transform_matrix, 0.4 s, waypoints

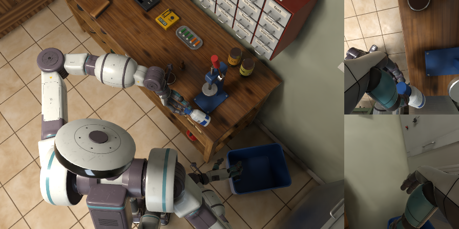R 265 -506 595, 66 -53 -53, -27 -83 48, 90, tips 22 2 153, 30 113 155, 6 113 155. L 459 -254 927, -37 -83 -43, -2 -45 89, 28, tips 22 -33 153, 30 -83 154, 6 -80 154. Camera -45 -301 2307, 32 8 -94, 6 -100 -6
right matrix: 0.699 -0.273 0.661 0.265 0.174 -0.832 -0.527 -0.506 0.693 0.484 -0.534 0.595; gripper: 0.090; thumb: 0.022 0.002 0.153; index: 0.030 0.113 0.155; middle: 0.006 0.113 0.155
left matrix: 0.929 -0.019 -0.368 0.459 -0.337 -0.451 -0.826 -0.254 -0.151 0.892 -0.426 0.927; gripper: 0.028; thumb: 0.022 -0.033 0.153; index: 0.030 -0.083 0.154; middle: 0.006 -0.080 0.154

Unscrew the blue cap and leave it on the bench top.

right matrix: 0.660 -0.156 0.734 0.276 0.462 -0.687 -0.562 -0.413 0.592 0.710 -0.381 0.713; gripper: 0.091; index: 0.030 0.114 0.155
left matrix: 0.930 -0.019 -0.368 0.458 -0.336 -0.452 -0.826 -0.253 -0.151 0.892 -0.426 0.928; gripper: 0.013; thumb: 0.023 -0.048 0.149; index: 0.030 -0.073 0.152; middle: 0.007 -0.074 0.152
